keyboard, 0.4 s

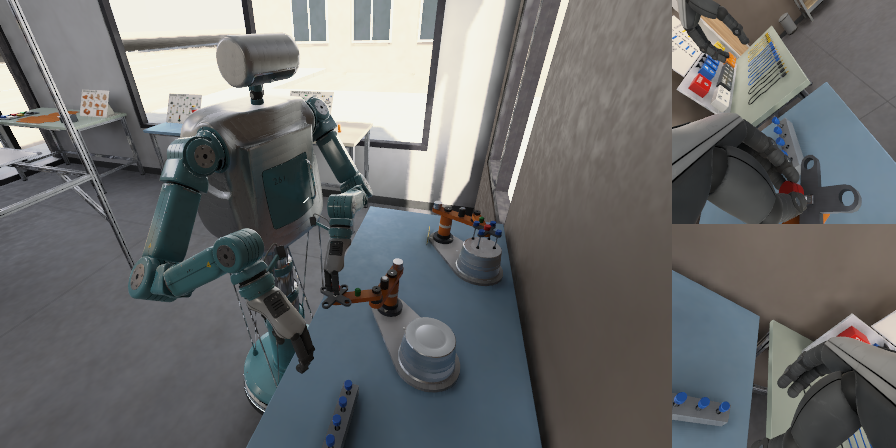R -100 538 408, 0 100 0, 70 0 -72, 59, tips 15 10 124, 21 84 125, 4 84 126. L -23 625 681, 1 100 0, 13 0 99, 12, tips 15 -32 124, 21 -56 124, 4 -61 126. Base. Camera 852, -1 53 85, 100 3 0

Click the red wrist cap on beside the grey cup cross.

L> a3 f8 w2 k3 l3 x12
